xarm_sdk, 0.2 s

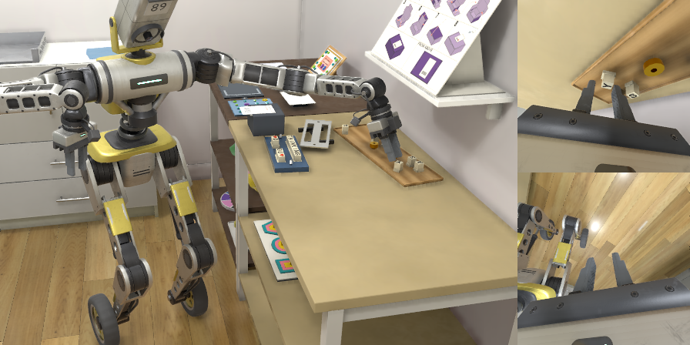R 270 -282 103, -12 -6 -99, 47 -88 0, 30. L 566 581 54, 44 14 -89, -32 95 -1, 30. Base. Camera 1723 -636 792, -76 48 -44, 53 85 1
right.set_servo_cartesian([270.3, -282.4, 102.8, -179.8, 7.5, 28.3])
right.set_gripper_position(231)
left.set_servo_cartesian([565.6, 581.3, 54.4, -179.6, 27.4, -161.1])
left.set_gripper_position(231)
base.move(0.0, 0.0, 0.0)

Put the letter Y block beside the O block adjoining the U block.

right.set_servo_cartesian([270.2, -282.4, 102.8, -179.8, 7.6, 28.3])
left.set_servo_cartesian([576.4, 590.0, 57.3, -180.1, 27.7, -160.8])
